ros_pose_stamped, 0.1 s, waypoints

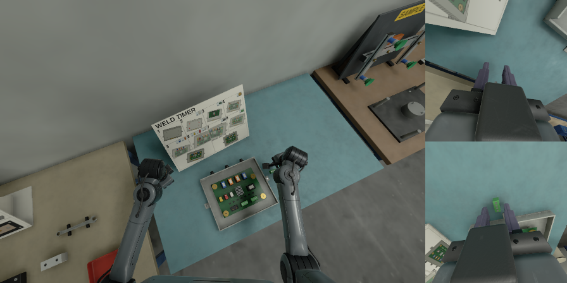R 399 -295 897, 0 0 -100, -93 -38 0, 35. L 330 209 937, 0 0 -100, -73 -68 0, 32. Base. Camera 216 2 1714, 36 1 -93, 3 -100 0
right_pose: {position: {x: 0.3988, y: -0.2947, z: 0.8968}, orientation: {x: 0.830, y: -0.558, z: -0.002, w: 0.000}}
right_gripper: {position: 0.0349}
left_pose: {position: {x: 0.3296, y: 0.2091, z: 0.9367}, orientation: {x: -0.916, y: 0.401, z: 0.000, w: 0.001}}
left_gripper: {position: 0.0317}
base: {forward: 0.0000, left: 0.0000, turn_left: 0.000}

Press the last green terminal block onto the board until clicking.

right_pose: {position: {x: 0.3981, y: -0.2944, z: 0.8976}, orientation: {x: 0.830, y: -0.557, z: -0.001, w: 0.001}}
left_pose: {position: {x: 0.3293, y: 0.2083, z: 0.9368}, orientation: {x: -0.916, y: 0.402, z: 0.000, w: 0.000}}
base: {forward: 0.0002, left: -0.0001, turn_left: 0.000}
